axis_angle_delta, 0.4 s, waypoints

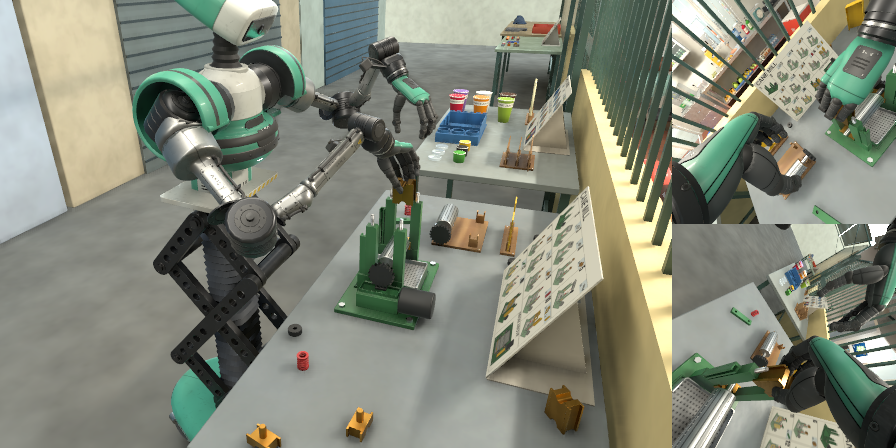R 440 74 242, 37 14 -92, -7 99 12, 24, tips 14 27 124, 21 66 125, 4 65 126, -12 65 122, -28 63 109. L 422 221 335, 1 -1 -100, -94 34 -1, 62, tips 15 -8 124, 21 -86 126, 4 -85 126, -12 -86 122, -28 -90 109. Base. Camera 708 -1060 706, -32 84 -44, 93 36 -1

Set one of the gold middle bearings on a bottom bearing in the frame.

right position: -0.1 0.5 -0.4; rotation: -1.00 0.01 -0.01 6.6; gripper: 0.8; thumb: 0.0 2.5 -0.8; index: -0.1 -1.3 -0.4; middle: 0.0 -0.8 -0.3; ring: 0.0 -0.4 -0.1; little: 0.0 0.0 0.0
left position: 0.0 0.0 0.0; gripper: 6.2; thumb: 0.0 0.0 0.0; index: 0.0 0.0 0.0; middle: 0.0 -0.1 0.0; ring: 0.0 0.0 0.0; little: 0.0 0.0 0.0
base: 0.0 0.0 0.0
